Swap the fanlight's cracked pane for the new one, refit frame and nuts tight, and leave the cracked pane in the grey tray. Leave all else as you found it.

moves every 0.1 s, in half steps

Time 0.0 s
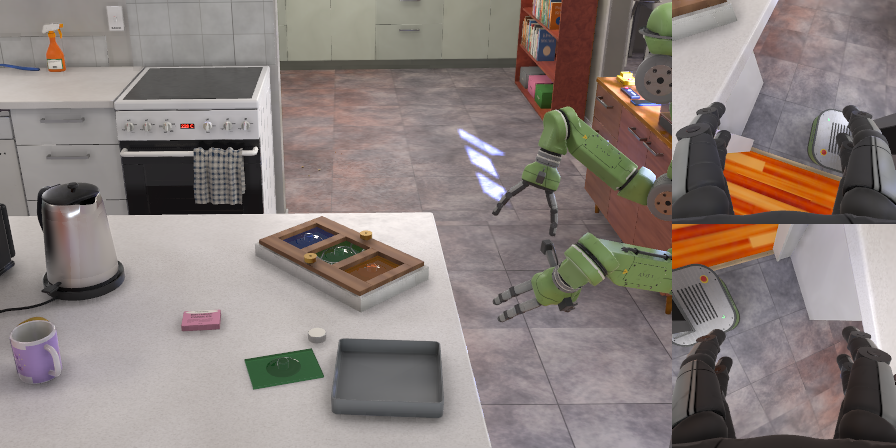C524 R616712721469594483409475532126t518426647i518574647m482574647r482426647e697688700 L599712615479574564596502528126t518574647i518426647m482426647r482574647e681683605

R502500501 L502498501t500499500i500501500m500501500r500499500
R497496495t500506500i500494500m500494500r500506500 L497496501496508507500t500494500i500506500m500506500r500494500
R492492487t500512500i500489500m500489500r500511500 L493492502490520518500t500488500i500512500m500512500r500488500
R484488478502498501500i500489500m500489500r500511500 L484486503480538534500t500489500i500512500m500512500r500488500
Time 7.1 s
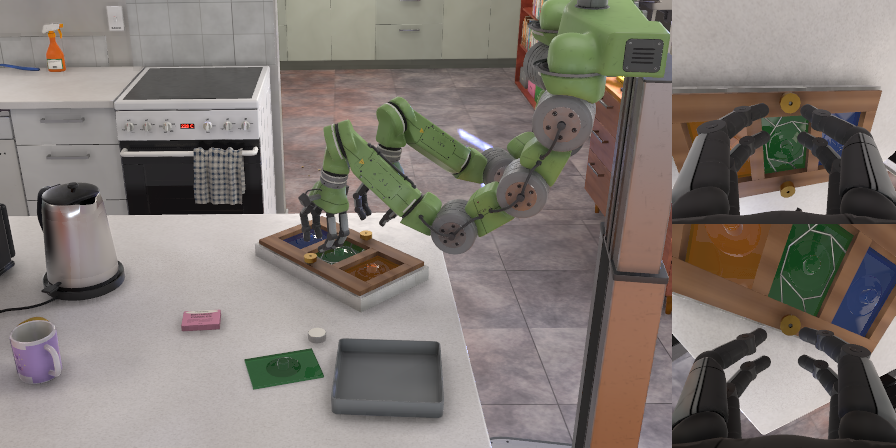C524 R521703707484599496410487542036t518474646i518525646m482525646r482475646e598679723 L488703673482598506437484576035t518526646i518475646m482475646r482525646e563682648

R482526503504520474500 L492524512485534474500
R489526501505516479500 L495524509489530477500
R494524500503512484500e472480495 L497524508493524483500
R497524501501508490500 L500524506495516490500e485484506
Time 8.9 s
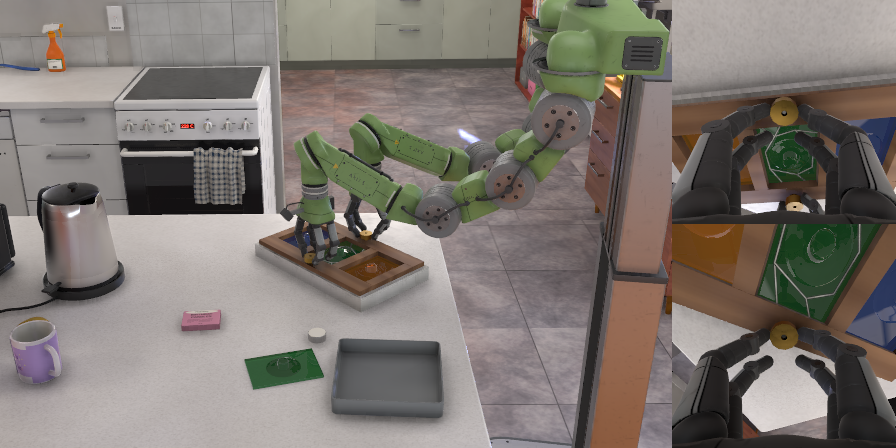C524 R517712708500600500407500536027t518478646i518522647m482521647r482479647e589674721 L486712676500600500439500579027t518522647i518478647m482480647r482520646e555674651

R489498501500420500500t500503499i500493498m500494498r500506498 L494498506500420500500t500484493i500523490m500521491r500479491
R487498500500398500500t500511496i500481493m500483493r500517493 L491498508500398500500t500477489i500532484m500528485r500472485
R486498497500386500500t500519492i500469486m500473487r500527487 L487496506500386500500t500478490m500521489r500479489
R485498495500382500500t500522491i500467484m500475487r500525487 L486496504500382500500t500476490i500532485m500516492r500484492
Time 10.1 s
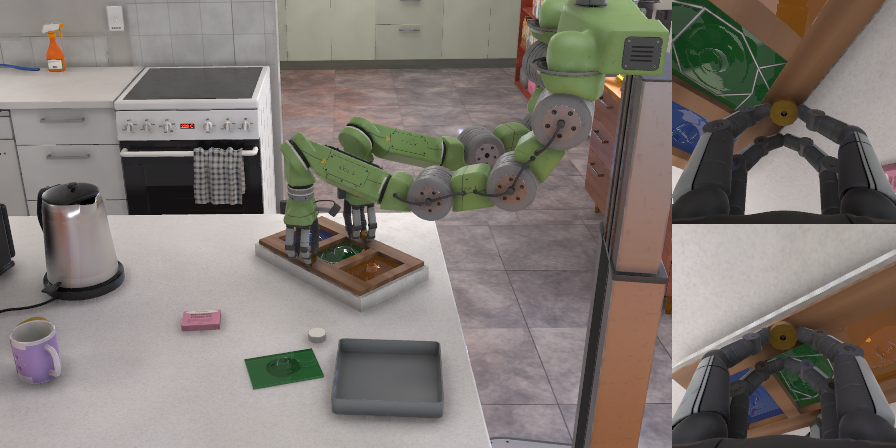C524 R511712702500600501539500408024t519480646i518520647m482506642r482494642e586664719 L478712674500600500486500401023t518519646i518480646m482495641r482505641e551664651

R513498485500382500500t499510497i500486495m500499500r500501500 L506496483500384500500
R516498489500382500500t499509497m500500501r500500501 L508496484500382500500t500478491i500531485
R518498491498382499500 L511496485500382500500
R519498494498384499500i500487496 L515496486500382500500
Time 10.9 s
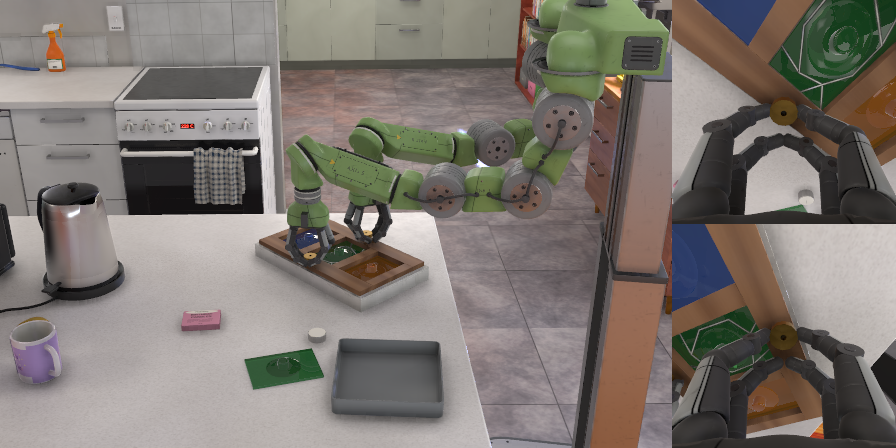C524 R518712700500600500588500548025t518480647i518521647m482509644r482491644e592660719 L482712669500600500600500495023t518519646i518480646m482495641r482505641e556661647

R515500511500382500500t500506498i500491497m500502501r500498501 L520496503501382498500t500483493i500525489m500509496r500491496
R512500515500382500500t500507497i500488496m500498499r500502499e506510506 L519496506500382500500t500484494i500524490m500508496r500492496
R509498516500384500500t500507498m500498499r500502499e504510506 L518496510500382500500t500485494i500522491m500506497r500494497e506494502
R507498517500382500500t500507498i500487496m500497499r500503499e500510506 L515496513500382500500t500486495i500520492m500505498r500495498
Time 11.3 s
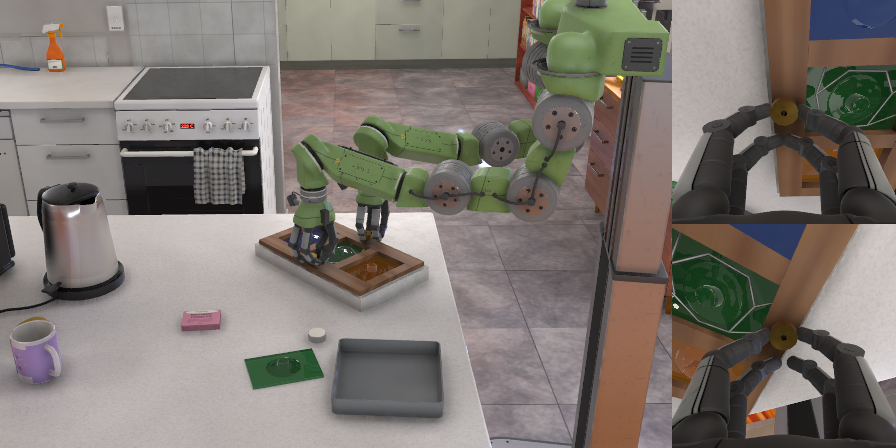C524 R520712703500600500524500597025t518480646i518521647m482510644r482490644e594661721 L486712670500600500570500571023t518520646i518480646m482494642r482506642e559659647

R503498518500382500500t500511496i500483494m500494497r500506497 L512496515500382500500t500487495i499519493m500504498r500496498
R499500516500390500500t500512496i500481493m500493497r500507497 L508496513499390502500m500503499r500497499
R501498511500428500500t500511496i500483494m500496498r500504498e493504502 L506498508499430502500t500488496i499518494e501476504
Rt500510497i500485495m500499500r500501500 L505498504500472500500m500502499r500498499e499484502
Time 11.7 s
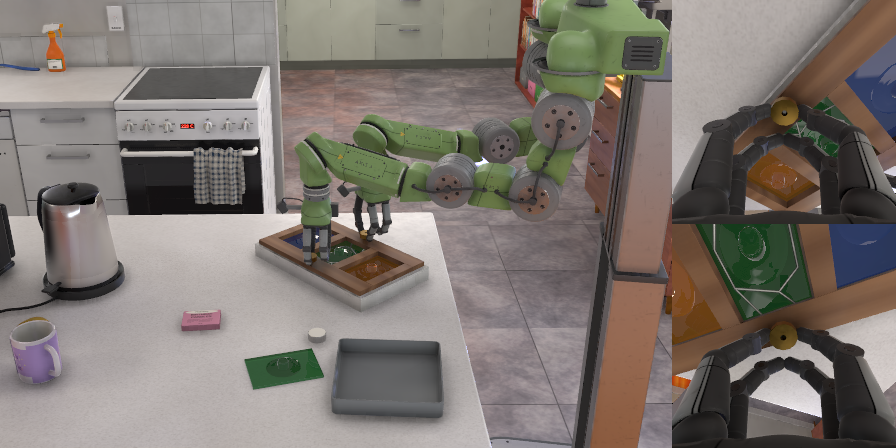C524 R519712706500600500454500589024t519480646i518520647m482507642r482493642e595660722 L487712673500600500507500600024t518520646i518480646m482494642r482506642e560655648

Rt500509497i500487495m500500501r500500501 Li499517494
Rt500508497i500487496m500501500r500499500 Li499517494
Ri500489497m500502501r500498501 Lt500489496i499516494m500501499r500499499
Rt500506498i500490497m500503501r500497501 Li499515495m500501500r500499500
R504498499m500502501r500498501 Li499515495
Rt500508498i500488496m500499500r500501500 Lt500487496i499517494m500503499r500497499
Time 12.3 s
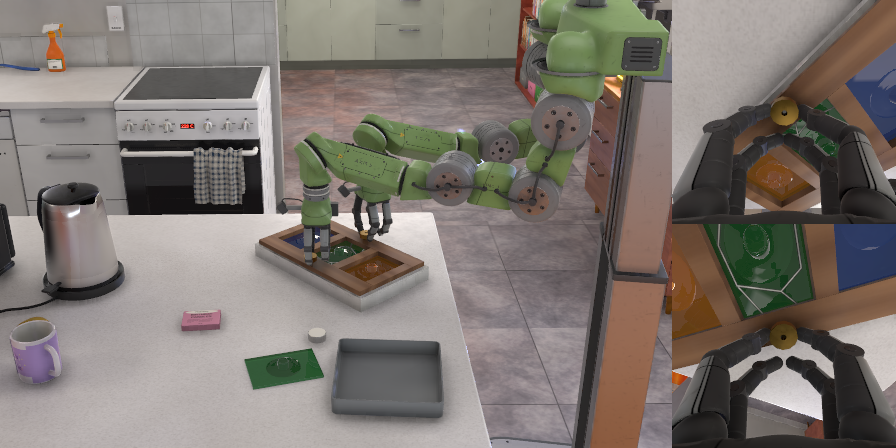C524 R519712706500600500453500588024t519480647i518520647m482509644r482491644e595661722 L487712673500600500505500600024t518520647i518480646m482493642r482507642e560654648

Rt500509497i500487496m500498499r500502499
R504498499i500486495 Lt500488496i499516494m500502499r500498499
Rt500507497i501488496m500500499r500500499 Lt500490496i499515495m500500499r500500499
Rt500506498i501490497m500502501r500498501 Lt500491497i499512496m500498501r500502501
R504498499500504500500t500503499i500495498m500501500r500499500 L503498499500504500500t500496498i500506498m500499500r500501500
R505498497500510500500t500500501i500499500m500499500r500501500 L503498497500510500500t500499500i500501500m500501500r500499500
R506498496500526500500t500499500i500501500m500500499r500500499 L502498494500528500500t500501500i500499500m500500499r500500499
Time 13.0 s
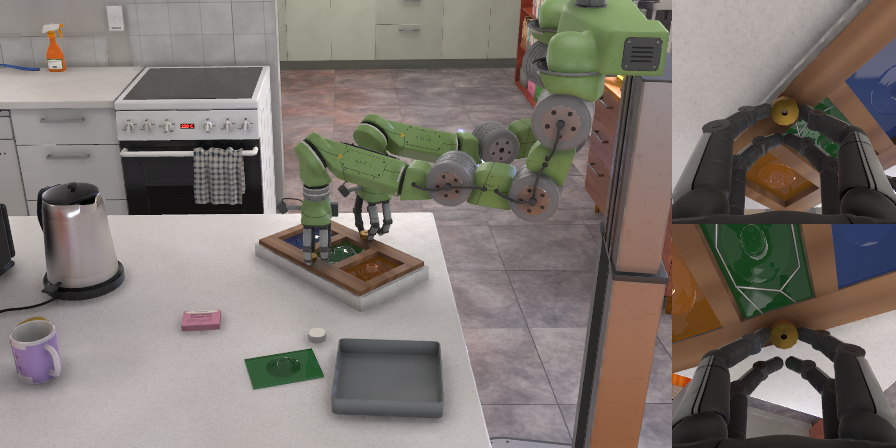C524 R520712706500600500457500590026t519479647i518522647m482508643r482492643e595662722 L487712673501600500510500599026t518521647i518479647m482492643r482508642e560655648

R506498494500548500500t500498500i500501500m500501500r500499500 L501498492500548500500t500501500i500498500m500499500r500501500
R504500489500574500500t500498499i500502499m500503500r500497500 L497498489500572500500t500502500i500498500m500498500r500502500
R501500484500596500500t500497500i500503500m500504501r500496501 L496498486502596501500t500503500i500497500m500497501r500503501
R500500481500610500500t500495500i500505500m500512502r500488502 L492500487502612501500t500505500i500495500m500488503r500512503
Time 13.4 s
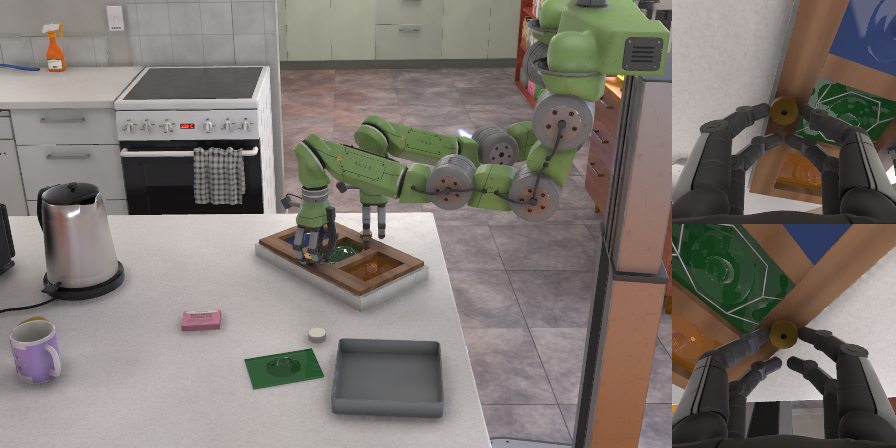C524 R520712703500600500513500599031t519476647i518524647m482511643r482489643e594664721 L486712671500600500562499578031t518524647i518476647m482490643r482510643e559656648

R497498482500618500500t500497500i500504500m500513503r500487503 L489500488499616502500t500503500i500496500m500486503r500514503
R494498485500618500500i500502500m500512503r500488503e489510496 L486498491499616502500i500498500m500487503r500513503e483518501
R491498489502618501500 L485498493500618500500m500492502r500508502
R489498490500618500500i500499500m500504501r500496501 L486498497500618500500m500495501r500505501
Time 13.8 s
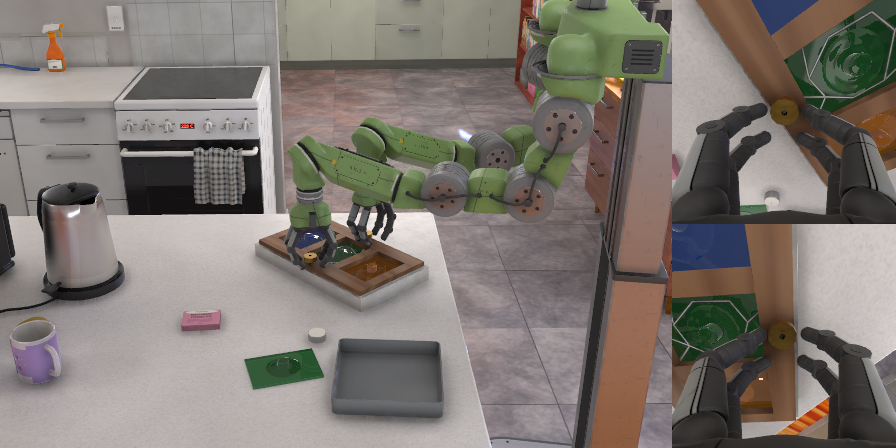C524 R518712700500600501582499557037t519474646i518527647m482524647r482476647e592667719 L483712669500600500600500507037t518526647i518474647m482476646r482524646e557660647

R486498491499618502500 L485496501500616500500
R484500497500618500500 L485498506500618500500
R485498499500618500500m500501500r500499500 L487498508500618500500
R484498503500618500500 L490498511500616500500
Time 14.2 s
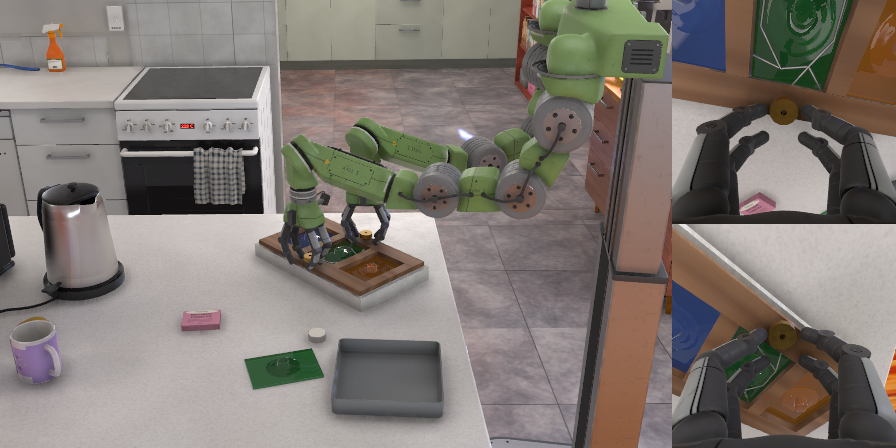C524 R515712699500600500597500477036t519474646i518526647m482525647r482475647e587670718 L479712670501600500572500431037t518527647i518474647m482474646r482526646e553661648

R487498508500618500500 L493498515500616500500
R488498511500616500500 L496498518500618500500
R491498514501618503500e489502503 L500498519502618501500
R492498516502618501500 L503498518501618503500
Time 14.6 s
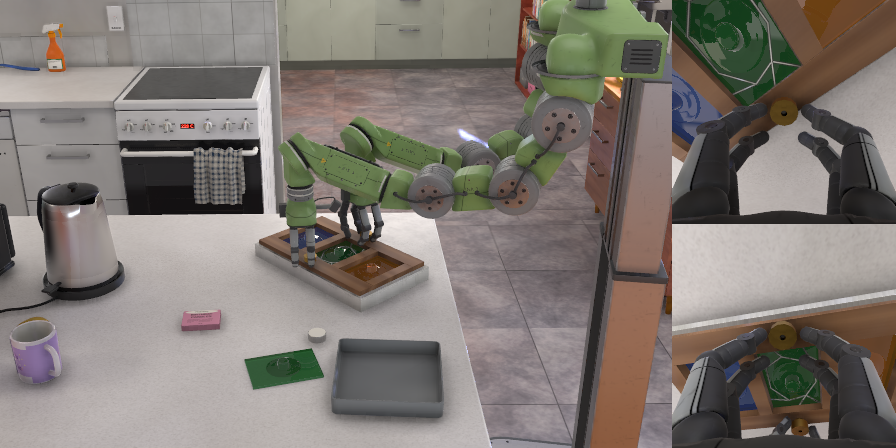C524 R512712702500600501548501412036t519474646i518526647m482526647r482474647e584673718 L478712674501600500498500400037t518527647i518474647m482474646r482526646e551662650

R498498518500618500500e496494507 L507498517499616502500
R501498517499618502500e497496508 L509498516500616500500
R504498518499616502500e502498507 L512498515500616500500e496504505
R507500517500616500500e502502507 L517500512500618500500
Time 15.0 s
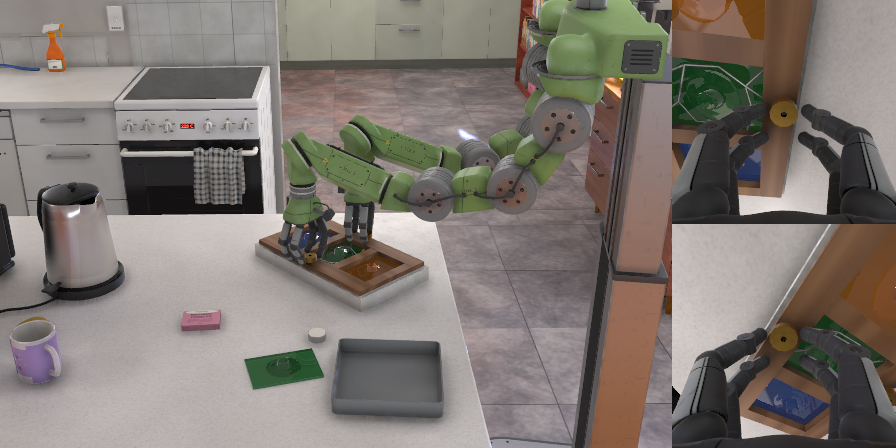C524 R512712705500600500467500405036t519474646i518526647m482526647r482474647e584672720 L479712677500600500425500434037t518527647i518474647m482474646r482526646e551665652

R509498516500618500500 L518496510500618500500
R515500513500618500500e508500507 L519500506500618500500
R518498510500618500500e515494507 L518496502500616500500
R519498506500618500500e515494505 L522498499500616500500
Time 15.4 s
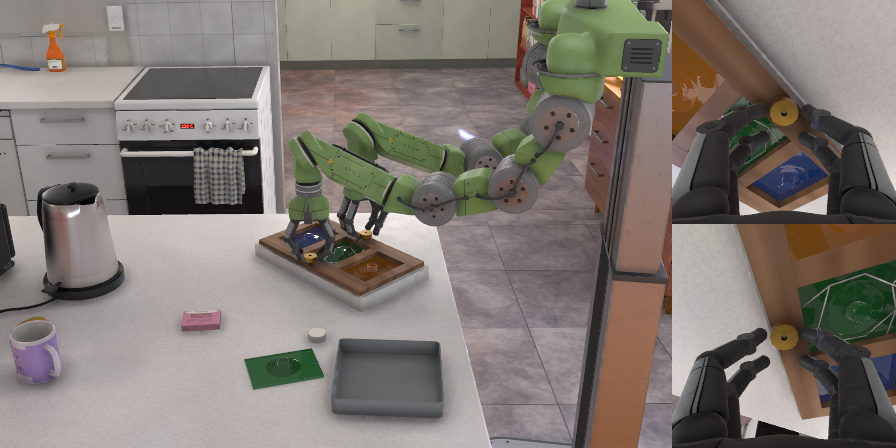C524 R514712708500600500408500461036t519474646i518526647m482526647r482474647e586672721 L483712678500600500401500512037t518527647i518474647m482474646r482526646e553668652

R520500504500618500500e516498503 L521498494500616500500
R519498500500618500500 L518500491500616500500
R520498498500618500500 L515498488500618500500
R516500497500592500500 L512498489500592500500
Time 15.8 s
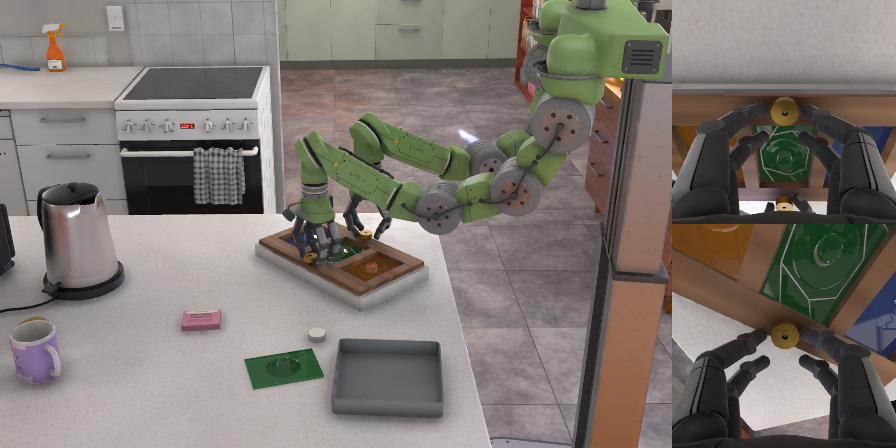C524 R517712708500600500406500533036t519474646i518526647m482526647r482474647e589674722 L486712676500600500434500575037t518527647i518474647m482474646r482526646e555672651

R509500497500548500500 L506498494500548500500
hold
hold
hold
hold
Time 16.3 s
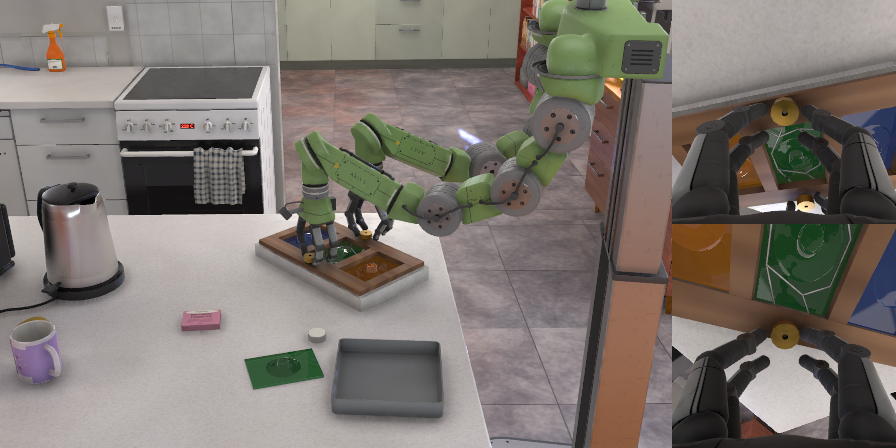C524 R518712708500600500415500552036t519474646i518526647m482526647r482474647e590675721 L486712676500600500451500587037t518527647i518474647m482474646r482526646e556673651

R499498502502492501500t500502500i500496500m500497500r500503500 L504498501500492500500t500496500i500503500m500502501r500498501
R497498501502482501500t500505500i500494500m500495500r500505500 L501498503500480500500t500494500i500505500m500504501r500496501
R495498503500462500500m500495500r500505500 L499498504500460500500t500494500i500505500m500505500r500495500
R493498502500440500500t500505500i500496500m500495500r500505500 L496496507502440501500t500496500i500505500m500505500r500495500
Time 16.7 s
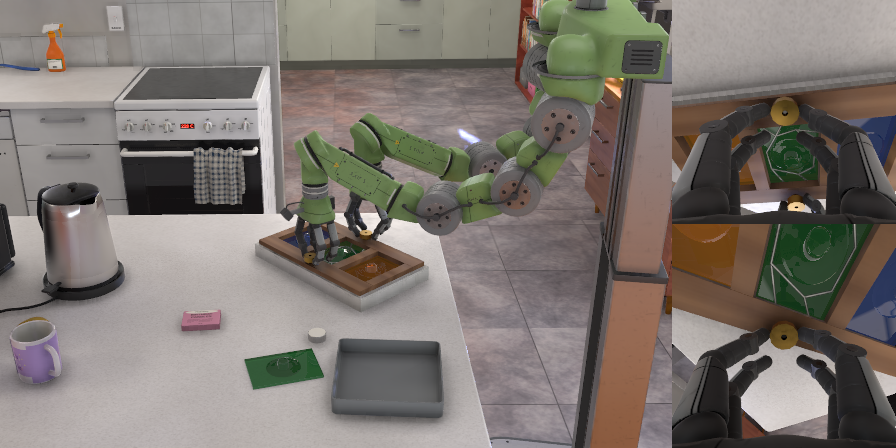C524 R517712708500600501408500540028t519478646i518522647m482522647r482478647e589675721 L486712676500600500439500579028t518522647i518477647m482477647r482523647e555672651

R489498503500414500500t500502499i500495498m500496498r500504498 L493496508500414500500t500494498i500507498m500508497r500492497
R487498500500394500500t500510496i500483493m500485494r500515494 L491498508500394500500t500487494i500517493m500517493r500483493
R486498497500384500500t500518492i500472487m500475488r500525488 L487498506500386500500t500481491i500526488m500524488r500476488
R485496493500382500500t500521491i500468484m500473487r500527487 L485496501500382500500t500481492m500520491r500480491
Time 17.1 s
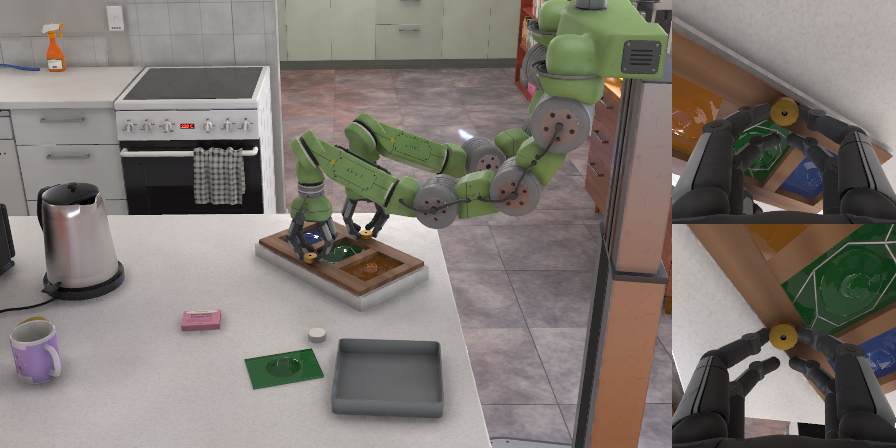C524 R514712708500600501404500472024t519480646i518520646m482508642r482492642e587671721 L483712678501600500403501522024t518520646i518480646m482493641r482507641e554669652

R489496490500382500500t500522491i500467484m500481491r500519491 L486496497499382502500t500480492i500526489
R491496489500382500500e489470496 L487496496499382502500i500526488e494490500
R494496485500382500500i500469485m500486493r500514493 L488496492500382500500t500482493i500525489m500510496r500490496
R497496484500384500500t499518493i500472488m500489495r500511495 L489496488500382500500t500483494i500523491m500508497r500492497
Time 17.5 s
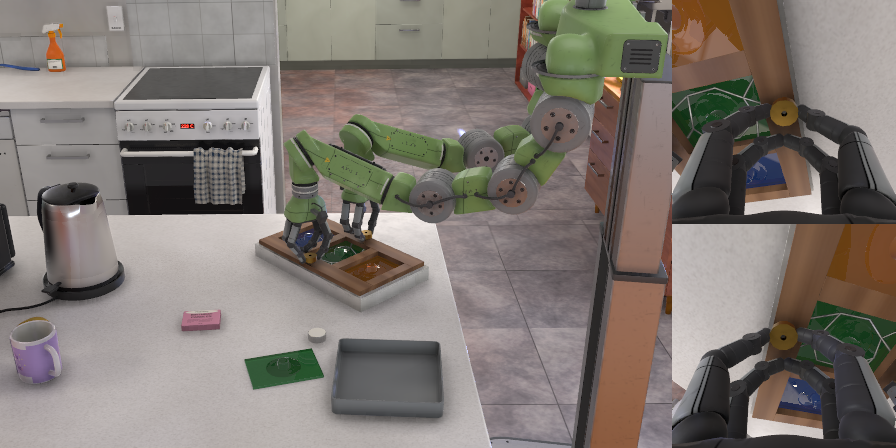C524 R511712706500600501457501410023t519481646i518519646m482505641r482495641e586666720 L480712677500600500418500442023t518520646i518480646m482494641r482506641e552665652

R499496483498384499500t499516494i500475490m500492496r500508496 L492496485500382500500t500485495i500521492m500506498r500494498
R504496482498382499500t500514495i500478492m500494498r500506498 L495496484500382500500t500487495i500518493m500503498r500497498
R506496483500382500500t500513496i500480493m500496499r500504499 L499496483500382500500t500490496i500514495m500499500r500501500
R510498484500382500500t500511496i500482493m500498499r500502499 L502496482500382500500t500493498i500510497m500496502r500505502
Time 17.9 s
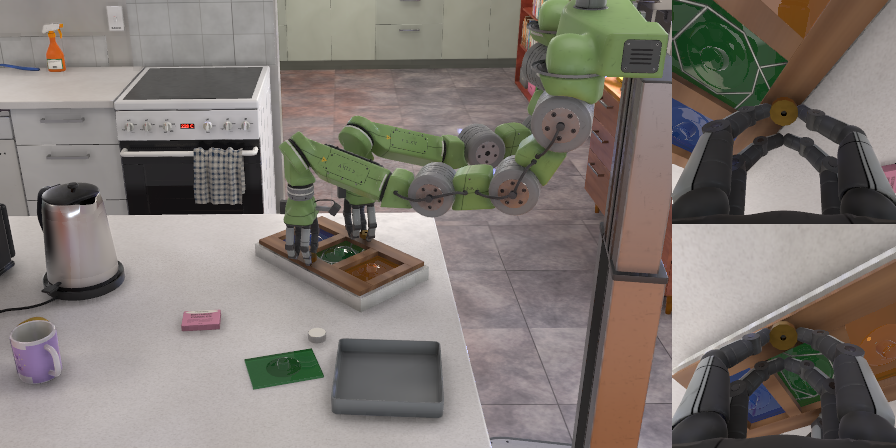C524 R511712702500600500538500407023t518480646i518520647m482506642r482494642e586662719 L478712674500600500488500401024t518520646i518480646m482493641r482507641e551661650

R513498485500382500500t500509497i500485495m500499500r500500501 L506496483500384500500t501495498i500507498m500494503r500506503
R516498489500382500500t500507498i500488496m500503501r500497501 L510496484500384500500t501494498i500509497m500496502r500504502
R518498491500382500500t500505498i500491497m500505502r500495502 L513498485500382500500m500498500
R519498494500382500500t500504499i500493498m500507502r500494502 L515498486500382500500t500489497i500514496m500504499r500496499
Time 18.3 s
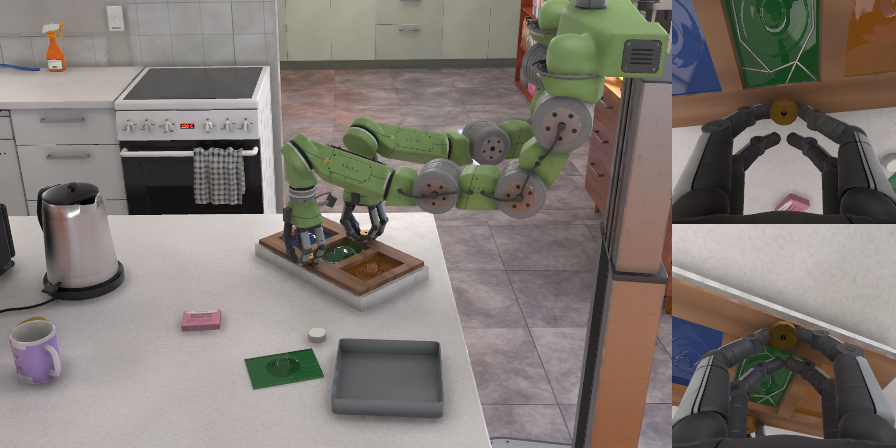C524 R514712700500600500594500466024t519480646i518520647m482508643r482491643e589659719 L479712671500600501566501425025t519520646i518479646m482489644r482511644e553659648

R522498499500382500500t500503499i500494498m500506502r500494502e512496502 L518496489501382498500t500488496i500516495m500506498r500494498e506492496
R520498503500382500500t500505499i500491498m500502501r500498501e511510504 L519498494501382498500t500487496i500518494m500507498r500493497e510492495
R519498506500382500500t500509497i500486495m500495498r500504498e509512503 L520498498500382500500t500490497i500515495m500502499r500498499e505496497
R518498508500382500500t500513495i500481493m500489495r500511495 L521496501500382500500t500493498i500511497m500497501r500503501
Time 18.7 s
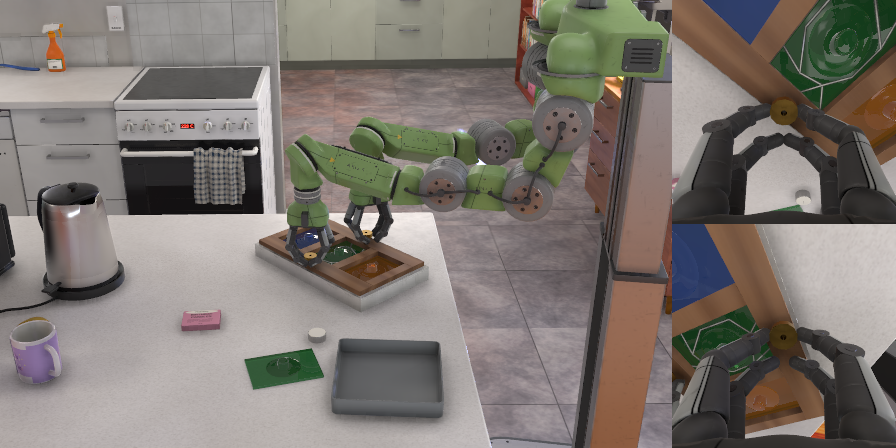C524 R518712700500600500588500547025t519479646i518520647m482512644r482488645e592660719 L482712669500600500600500498024t519520647i518479646m482493642r482507642e556657647

R515498511500382500500t500511496i500482493m500491496r500509496e507510504 L520498504500382500500t500494498i500508498m500494502r500505502
R512498515501382498500i500484495m500496499r500504499 L519498506500382500500t500495498i500506498m500493502r500506502
R509498516501382498500t500509498i500486496m500501501r500499501e503510505 L516498510500382500500i500505498m500494502r500506502
R505498516500382500500t500507498i500488497m500503502r500497502e500512506 L515498513500382500500t500496499i500504499m500495502r500505502
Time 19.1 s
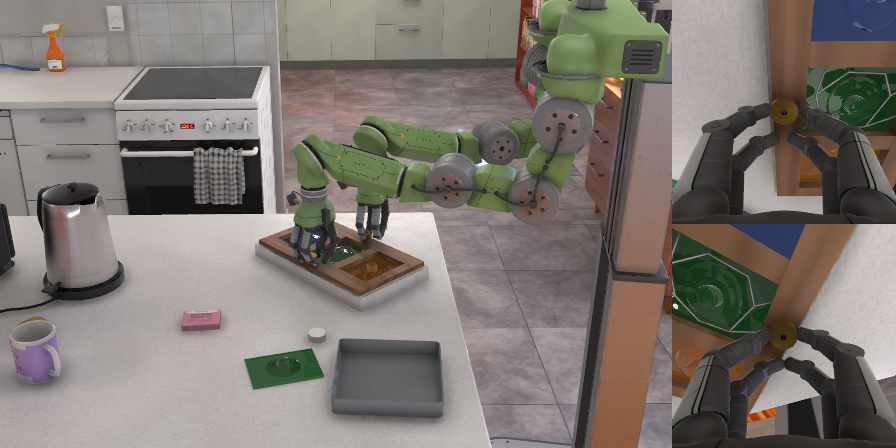C524 R520712703500600500524500597024t519480646i518520647m482507642r482493643e594661721 L486712670500600500568500573025t519521647i518479646m482487644r482513644e560655647

R503498518500382500500t500506499i500490497m500504502r500496502e500506506 L512498515500382500500t500495499i500505499m500498501r500503501e500492506
R501498517500388500500t500504499i500491498m500505502r500495502e499498504 L508498515500388500500t500492498i500510497m500504499r500497499e497496508
R499498510500428500500i500492498m500505502r500495502 L505498510500428500500t500491497i500512496m500506498r500494498e496498505
R501500504500470500500t500504498i500494498m500505501r500495501 L503498503500470500500t500492498i500510498m500504499r500496499
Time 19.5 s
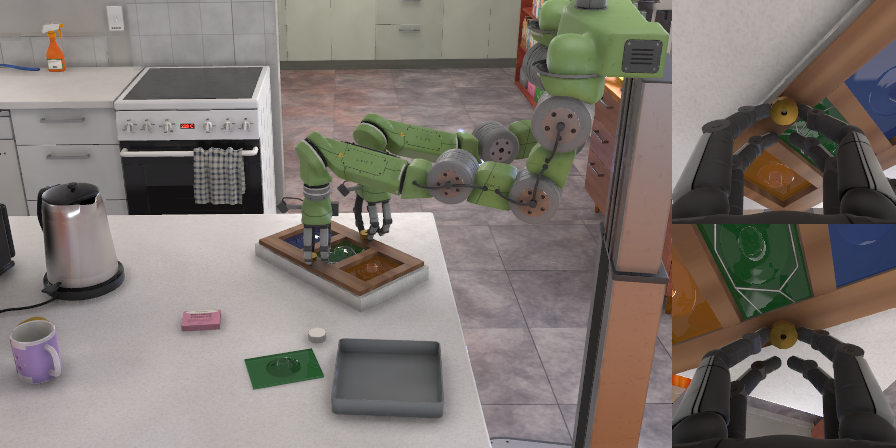C524 R519712706500600500455500589025t519479647i518521647m482512644r482488645e594661722 L487712673500600500503500600025t519520647i518479646m482488644r482513644e560653648

Rt500503499m500504501r500496501 Lt500494498i500507498m500499500r500501500
Ri500495499m500503501 Lt500495498i500506498m500496501r500504501
R503498499t500505499i500493498m500500501r500501500 Lt500496499i500504499m500495502r500505502
Rt500508497i500488496m500494498r500506498
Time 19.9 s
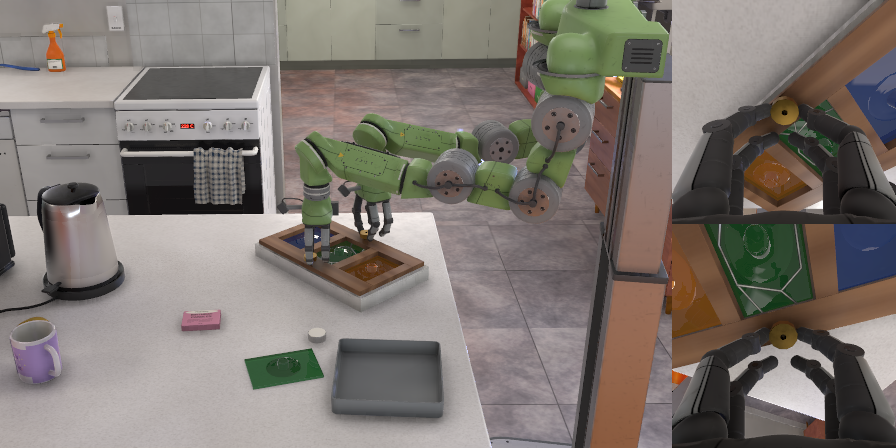C524 R519712706500600500452500588025t519479647i518521647m482515646r482485646e594661722 L487712673500600500501500600025t519521647i518479647m482486645r482514645e560653648

Rt500509497i500486495m500492497r500507497
Rt500507498i500489497m500496498r500504499 Lm500498500
R501498498t499505499i500491498m500501501r500499501 Li500503499r500501500
Rt499504499i500493498m500505502r500496502 Lt500496499m500498500r500502500
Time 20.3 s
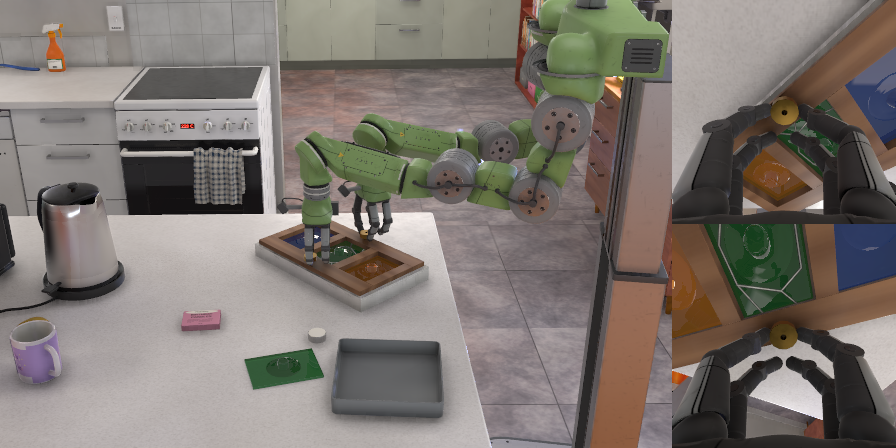C524 R519712706500600500452500588025t519480647i518520647m482510644r482490644e594661722 L487712673500600500501500600026t519521647i518479647m482484646r482516646e560653648

Rm500505502r500495502
Rt500503499i500494498m500504501 Lt500497499
R503500499500504500500t500502499i500497499m500501500r500499500 L503498499500504500500t500498499i500501499
R505500497500512500500t501500500i500499500m500497499r500503499 L503500497500512500500t500499500i500501500m500501500r500499500
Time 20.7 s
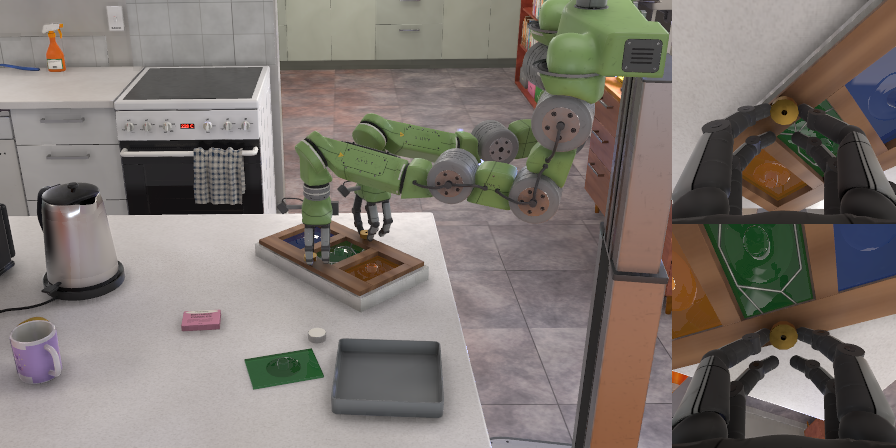C524 R519712706500600500453500588025t518479647i518521647m482515645r482486646e594661722 L487712673500600500502500600026t519521647i518479647m482483646r482517646e560653648

R506498496500528500500t500499500i500501500m500498499r500502499 L502500494500528500500t500501500i500499500m500499500r500501500
R505500491500548500500t500498500i500502500m500500499r500500499 L501500490500548500500t500502500i500498500m500498500
R504500489500572500500t500497500i500502500m500502500r500498500 L500498487500574500500t500503500i500497500m500497500r500503500
R503500484502596501500t500497500i500503500m500503500r500497500 L496498486500596500500t500503500i500497500m500497500r500503500
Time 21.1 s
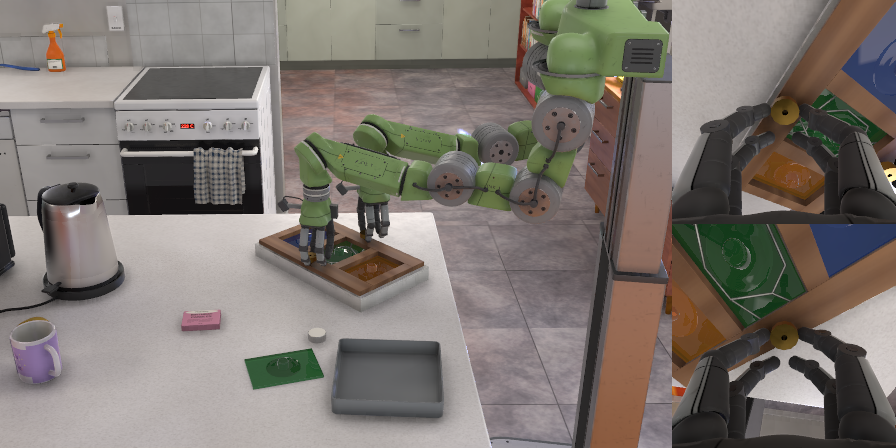C524 R520712704500600500484500599030t518477647i518523647m482513644r482487645e594663721 L487712672500600500535500594030t519523647i518477647m482481646r482518646e560655648

R499498483502612501500t500496500i500505499m500510501r500490501e494508494 L492498487500610500500t500504499i500496500m500494500r500507500e486522497
R497498482499618502500t500498500i500503500m500510502r500489502 L489500488500616500500i500498500m500494501
R494498485499618502500i500501500m500509502 L487498489500618500500t500501500r500505501
R490496486500618500500m500505501r500495501 L485496493500618500500
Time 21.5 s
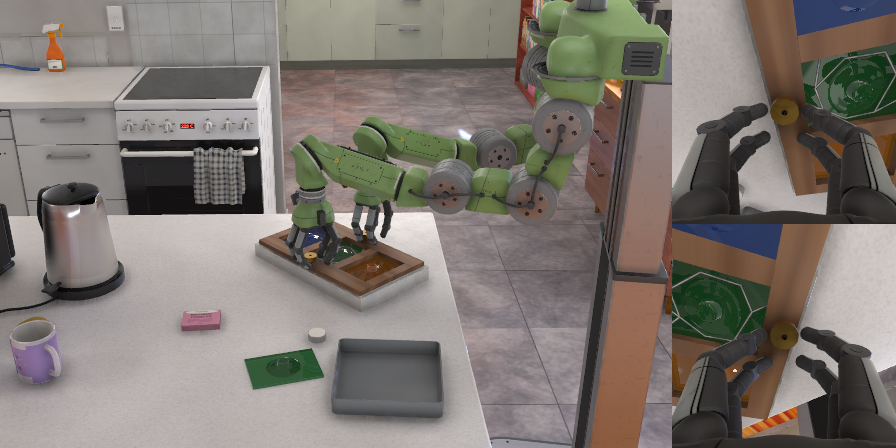C524 R519712701500600500561500579037t518474647i518527647m482523646r482477646e592666720 L484712669500600500592500540037t519527647i518474647m482476646r482525646e558659647

R489500490500618500500i500499499m500503500r500497500 L486498497500618500500t500499500
R485500493499618502500m500502500 L485500501500618500500m500499500
R486500497499618502500 L485498506502618501500
R485498499500618500500 L487498508502618501500
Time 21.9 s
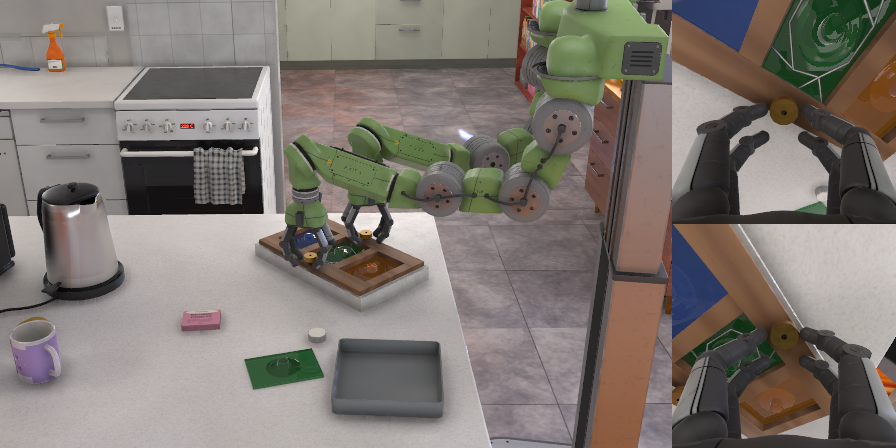C524 R516712699500600500600500508035t518474647i518526646m482526646r482474646e588670718 L481712669501600500591500459036t519526647i518474647m482474647r482526647e554660648

R484498503500618500500 L488498511499618502500
R485498508500616500500 L491498514499618502500
R488498511499618502500e484504503 L496498518500618500500
R491498514499618502500 L500498519500618500500
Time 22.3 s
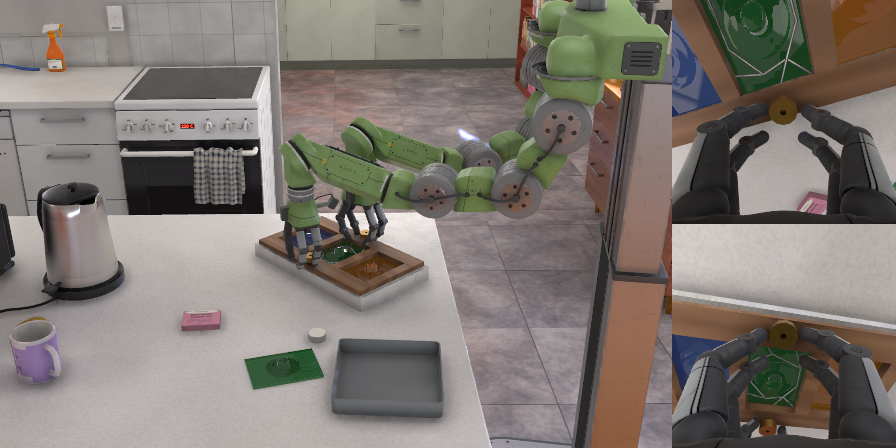C524 R512712700500600500573500431035t518474647i518526646m482526646r482474646e584672718 L478712672500600500531500405036t519526647i518474647m482474647r482526647e551662649

R494498517500618500500 L503498518500618500500
R496496518500618500500e492496506 L507498517499618502500
R501498517500616500500 L509498518500616500500
R505500516500616500500e502496507 L514498515500616500500
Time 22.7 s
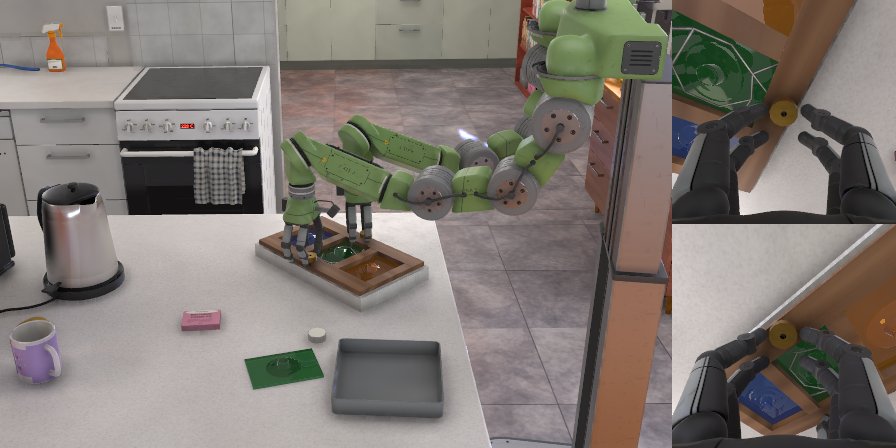C524 R511712704500600500498500400035t518474647i518526646m482526646r482474646e583672719 L479712676500600500450500413036t519526647i518474647m482474647r482526647e551664651

R509500518500618500500e506498508 L515498513502618501500
R511498516500618500500e508496507 L518498508502618501500
R515498513502618501500 L519498506500618500500
R516498510502618501500e513496506 L520498503500618500500
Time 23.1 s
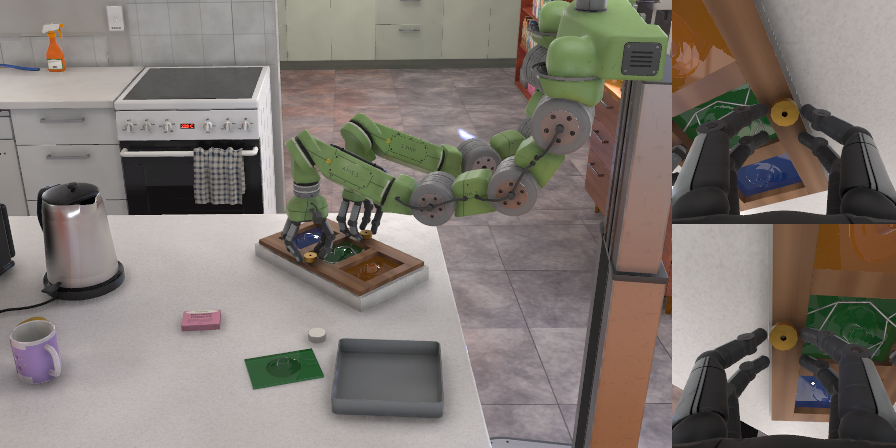C524 R513712707500600500424501435035t518474647i518526646m482526646r482474646e585673721 L481712678500600500402500480036t519526647i518474647m482474647r482526647e552668652

R516498508499618502500e515494505 L520498498500616500500
R520500504499618502500e515496505 L521498494500616500500
R521502501500618500500e512506502 L520500492500618500500e503512499
R520496496500618500500 L516498489500618500500
